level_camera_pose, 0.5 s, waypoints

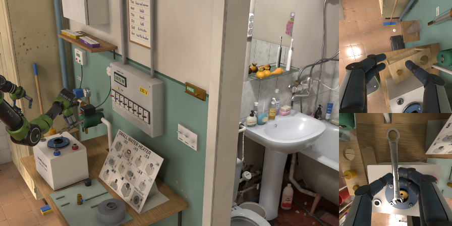R -550 919 1922, 12 97 23, 68 9 -73, 9, tips 0 -13 144, 12 13 146, -12 13 146. L -867 886 2089, 11 94 33, 91 -22 35, 42, tips 0 30 146, 12 -28 146, -12 -29 147. Base. Camera 1207, 0 40 92, 100 -1 0
R363730731512597523568509427009t500500500i500500500m500500500 L283721772511594533591478535042t500500500i500500500m500500500 B500500500

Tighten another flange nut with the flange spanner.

R366736743508597524565514425000t500511496i500492496m500490496 L283722772511594533591478535042t500500499i500499500m500499500
